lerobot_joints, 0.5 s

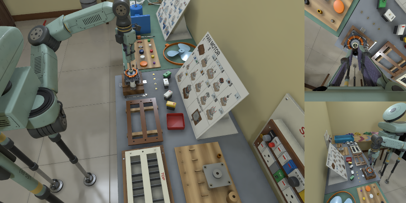R joints -100 109 71 98 68 105 -40, 546 346 181, 0 0 -100, 59 -81 0, 14. Torso joints 554. Base. Camera 571 -477 770, 6 66 -75, 99 -14 -4
{"j1.pos": -100.1, "j2.pos": 109.2, "j3.pos": 71.0, "j4.pos": 98.1, "j5.pos": 67.8, "j6.pos": 104.9, "j7.pos": -39.9, "grip.pos": 11, "t1.pos": 553.6, "forward.pos": 0.0, "left.pos": 0.0, "turn_left.pos": 0.0}

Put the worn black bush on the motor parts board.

{"j1.pos": -95.2, "j2.pos": 112.2, "j3.pos": 66.1, "j4.pos": 100.3, "j5.pos": 62.4, "j6.pos": 107.7, "j7.pos": -40.2, "grip.pos": 8, "t1.pos": 554.0, "forward.pos": 0.0, "left.pos": -0.1, "turn_left.pos": 0.0}
